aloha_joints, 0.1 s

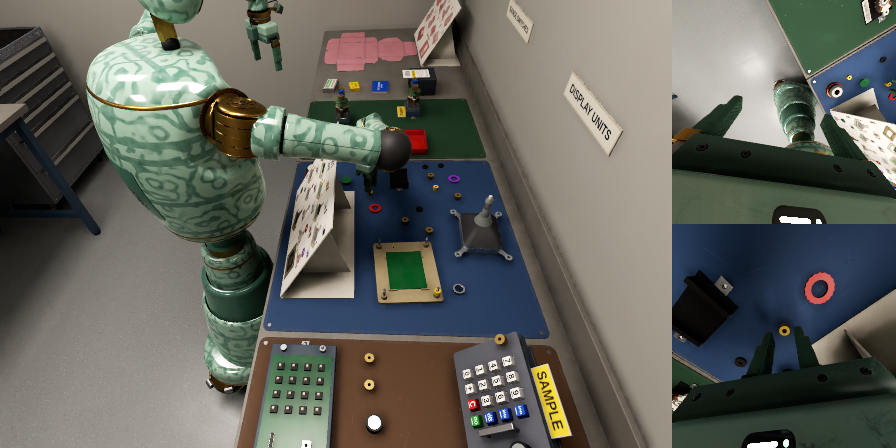R joints 77 42 -102 97 -130 81 -72, 440 -218 38, 0 0 -100, -95 -31 0, 28. L joints 123 48 -104 117 145 -108 100, 391 205 337, 0 0 -100, 0 -100 0, 110. Torso joints 419. Base. Camera -249 -892 848, 43 55 -71, 75 -66 -5
[2.141, 0.846, -1.817, 2.037, 2.528, -1.881, 1.748, 1.00, 1.344, 0.741, -1.789, 1.701, -2.263, 1.416, -1.254, 0.26, 0.419, 0.000, 0.000, 0.000]

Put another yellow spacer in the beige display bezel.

[2.141, 0.846, -1.817, 2.037, 2.528, -1.881, 1.748, 1.00, 1.335, 0.738, -1.789, 1.693, -2.265, 1.407, -1.253, 0.26, 0.419, 0.000, 0.000, 0.000]
